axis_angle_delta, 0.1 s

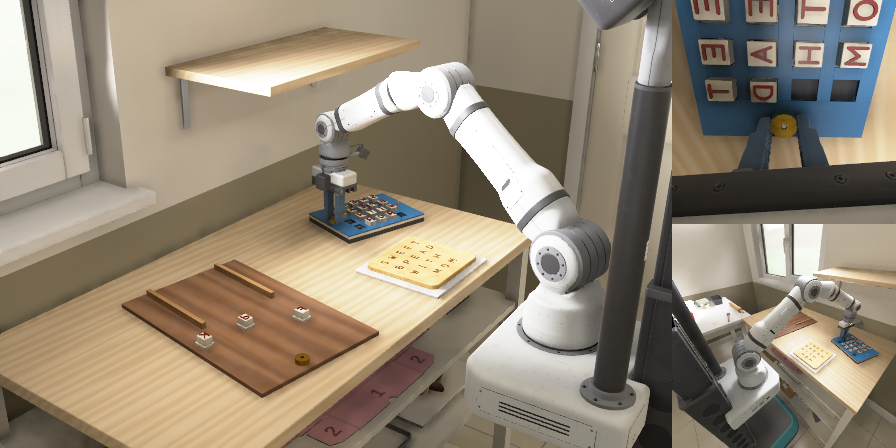R 696 -172 39, -1 2 -100, -97 24 1, 24. Base. Camera -370 1370 834, 52 -76 -40, -82 -57 0

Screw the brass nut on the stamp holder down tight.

position: 0.0 0.0 0.0; rotation: 0.00 0.02 -1.00 1.1; gripper: 0.0
